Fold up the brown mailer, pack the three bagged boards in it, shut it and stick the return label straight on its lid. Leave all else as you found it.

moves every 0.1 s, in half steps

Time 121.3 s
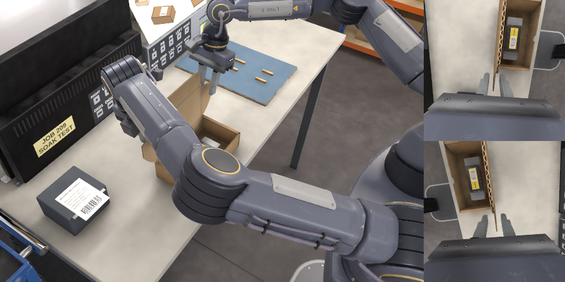C547 R498683470488598484419499559029e584619481 L465683421511598517583500445022e500621344

hold
L502498501500500500497
hold
L503498499500500500497
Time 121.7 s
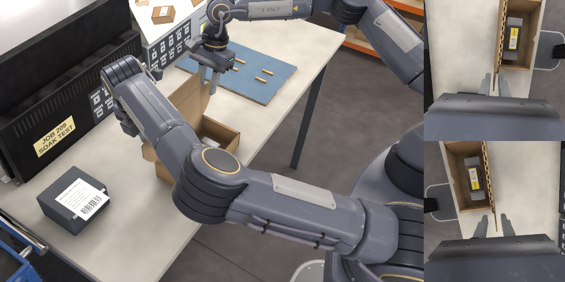C547 R498683470488598484419499559029e584619481 L465683421512598517583500445016e500621345

hold
L503498499500500500497
hold
L503498499500500500497
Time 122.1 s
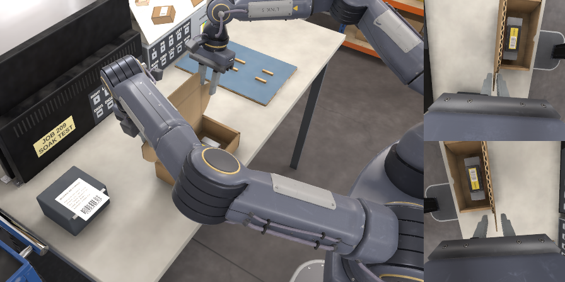C547 R498683470488598484419499559029e584619481 L465683421512598517583500445010e500621345

hold
L503498499499500502497
hold
hold
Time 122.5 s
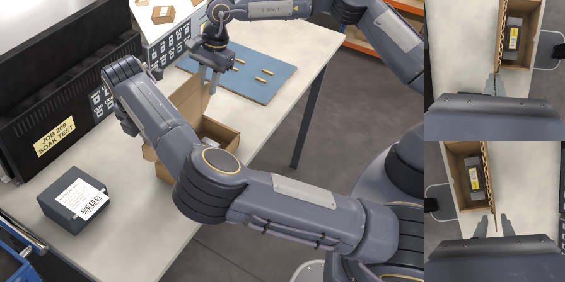C547 R498683470488598484419499559029e584619481 L465683421511598517583500445002e500621344

R503500499500500500497 L503500499500500500500
hold
L502498501500500500507
hold
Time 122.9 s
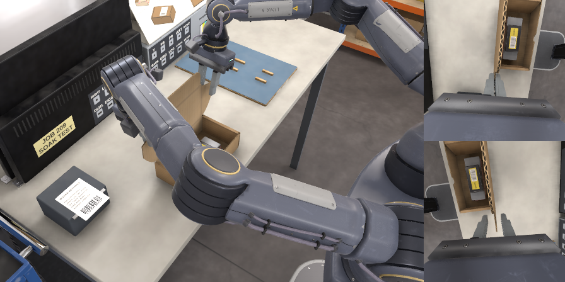C547 R498683470488598484419499559029e584619481 L465683421512598517583500445002e500621344

hold
R503498499500500500497
hold
R502498501500500500497
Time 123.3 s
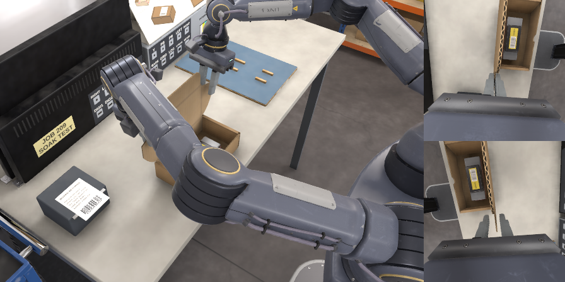C547 R498683470488598484419500559023e584619481 L465683421512598517583500445002e500621345

hold
R503498499500500500497
hold
R503498499500500500497
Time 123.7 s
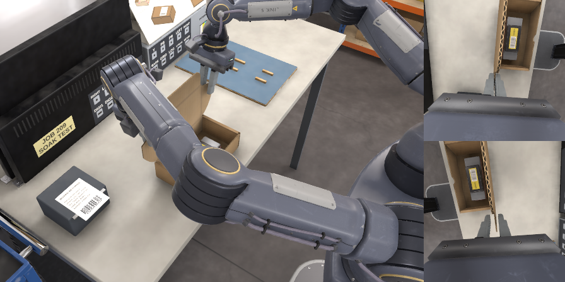C547 R498683470488598484419500559017e584619481 L465683421512598517583500445002e500621345

hold
R503498499499500502497
hold
R502498501500500500497
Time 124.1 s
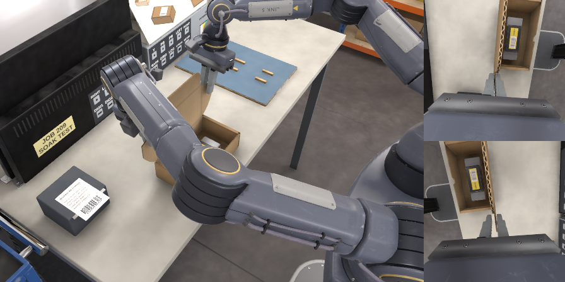C547 R498683470487598483419499559011e584619481 L465683421512598517583500445002e500621345

hold
R503500499500500500497
hold
hold
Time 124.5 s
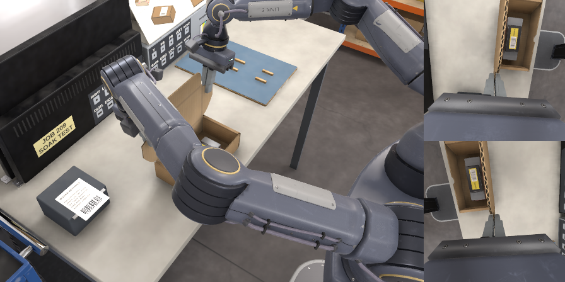C547 R498683470488598483419500559002e584619481 L465683421512598517583500445002e500621345

hold
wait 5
R506500496500522500500 L508498496500476500500
R508500494501544503500 L510498495501454503500
R512500491501554503500 L513498494501446503500
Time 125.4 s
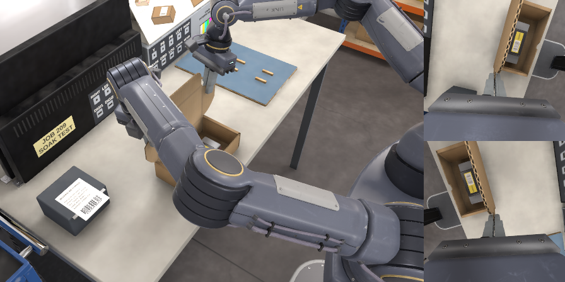C547 R499683469484598487433499574002e586617481 L466683421506598520593501464002e501618342

R510500491501554503500 L515498495502446501500
R510500491501554504500 L514498497503446503500
R510500491502554505500 L514498497503446503500
R508500488502554505500 L516500497505446504500
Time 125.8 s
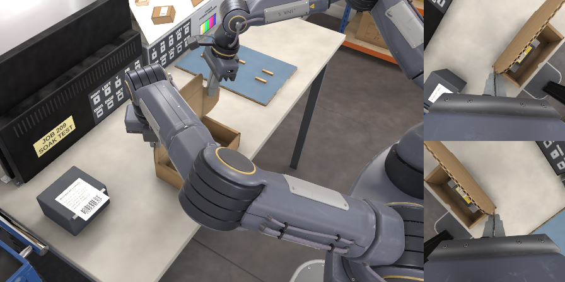C547 R500683467477597495467497594002e590610481 L469683420496597523600503503002e504612337

R508500488502554507500 L516500497505446504500
R509500486501554509500 L516500497507446505500
R507502486503552510500 L515500499509446505500
R507502486502552511500 L515500499509446505500
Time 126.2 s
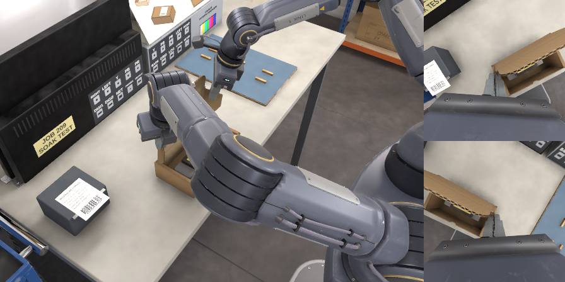C547 R502683464471595507506494600002e591602476 L472683420482595525590506542002e508604335

R507502486500554513500 L517500500511446506500
R507502486499554515500 L517502500513446505500
R507504486500552517500 L517502500515446505500
R507504486500552517500 L517502500517448506500
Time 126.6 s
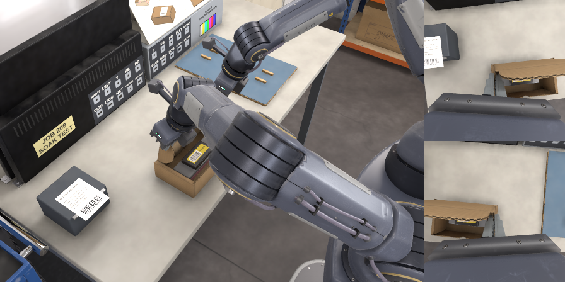C547 R503684461465592520544497590002e591595469 L475684420468591525567503574002e514596338

R507504487501548520500 L517504500517452506500
R510508489506532524500 L516506497518468515500
R517512489513512528500 L517510489519486524500
R521514488518504528500 L518512485518496526500e529472515
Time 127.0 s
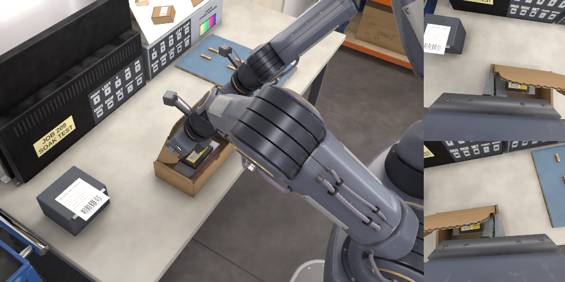C547 R505686458454582533560502580002e590589460 L478686419452582531552498585002e520589341

R520514490518502526500 L518514485517498525500
R518518492518502526500 L517518487517500525500
R517520493518502526500 L515520488517500525500e460540481
R515520493520502528500 L513518488518498526500e442562473
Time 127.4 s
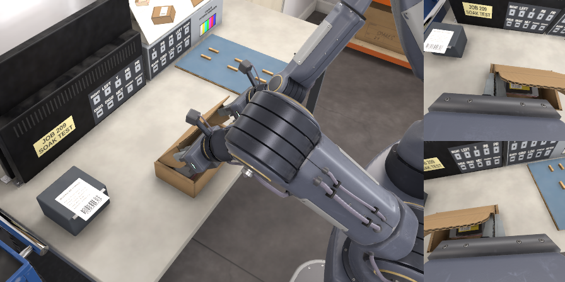C547 R509690456439567543559502580002e587588455 L482690416438567541553498585002e518591341

R517526493524502534500 L513526488522498533500e431586486
R517532493529502542500 L515532488528498542500
R515536493530502547500 L514534490531498545500
R513534494529502544500e417616494 L512534491531498543500
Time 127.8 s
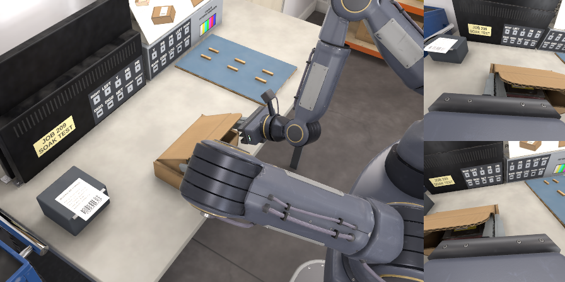C547 R511697454423536553558504581002e573602453 L485697414422536551554497584002e503613342

R510526495522502533500e441604504 L509526493525500532500
R507516498513502522500e468574512 L508514496514500520500
R504498501500502500500e506516530 L502496501500498500500
R498480506485502478500e545450540 L496478505485498478500
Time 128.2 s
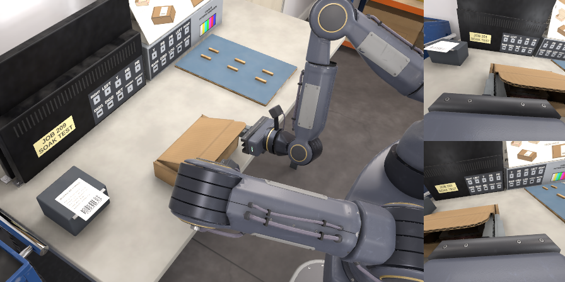C547 R512699453421527555558504581002e566616456 L485699414420527553554495584002e499626345

R494466511477502464500 L492466506475500463500
R492464510474502459510 L490464505472500460500
R494472506478502471500 L494472504481500470500
L499486502494498487500
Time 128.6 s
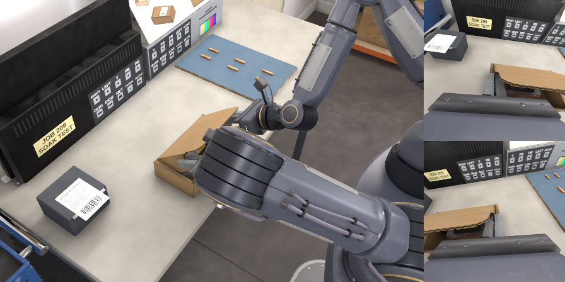C547 R510693455431553548559504581003e580599461 L484693415429553547553497585002e508603339

R499498502
R500498500500500500500
hold
hold
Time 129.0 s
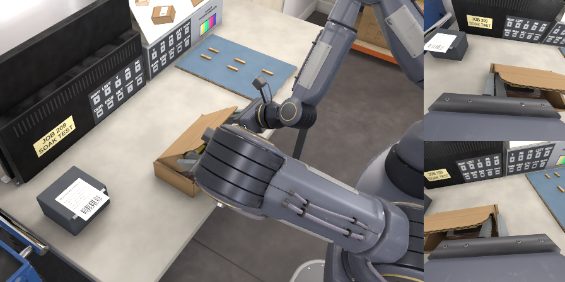C547 R510693455431553549559504580012e581598461 L483693415429554546553496585002e509603339

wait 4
R504500501
hold
hold
hold
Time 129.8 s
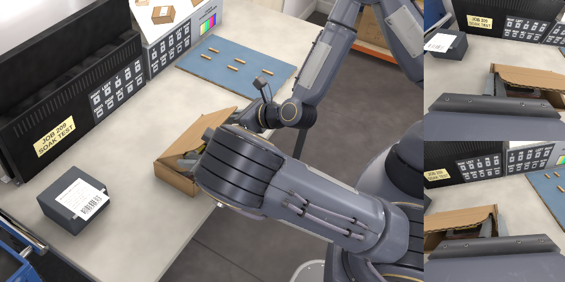C547 R510693455431553549559504580012e581598461 L483693415429554546553496585002e509603339

R536472477503498499503
R568448465501494496528
R558456510483492489500
R527482573460494481540
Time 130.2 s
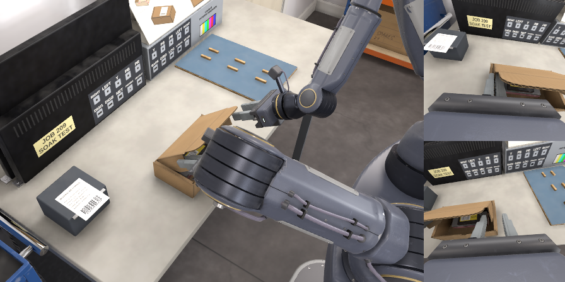C547 R520686455432561541556507582042e591589462 L483693415429553546553496585002e509603339

R502494603446492485540
R487498597441486494540
R464508572441480504540
R443518541445474512530
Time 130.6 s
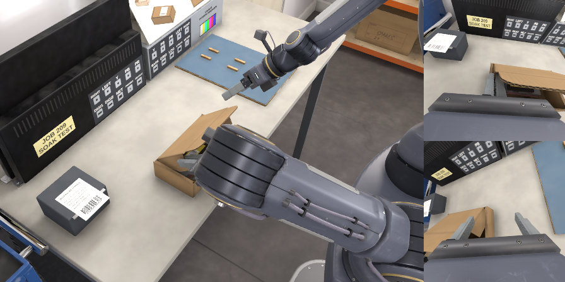C547 R515687474431572504547540578100e610587473 L484693415429553546553497585002e509603339

R433526514448468513500e454560539
R431528492452462517500e439576540
R435528473457458519500e440594544
R443524463461456520500
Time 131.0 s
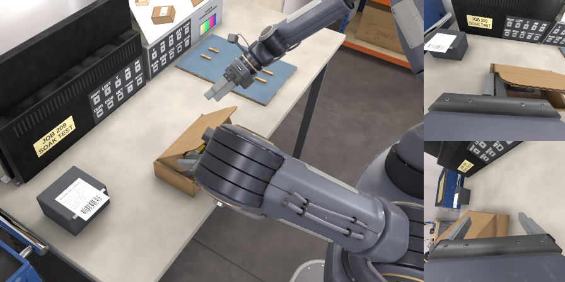C547 R500693472428558461519570569108e599602482 L483693415429554546553497585002e509603339

R454516450463454521500
R463510438466452524500
R472504435473452529500
R480500438478454531500
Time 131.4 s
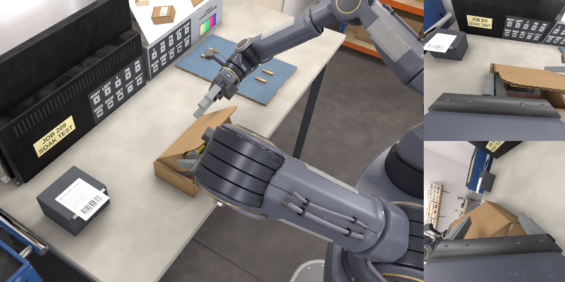C547 R492695460441533427483584552108e588625487 L484693415429554546553497585002e509602339

R486502444489468524500
R492504452500486517500
R503504467508494513500
R513504481510496514500 L503498499502500501510
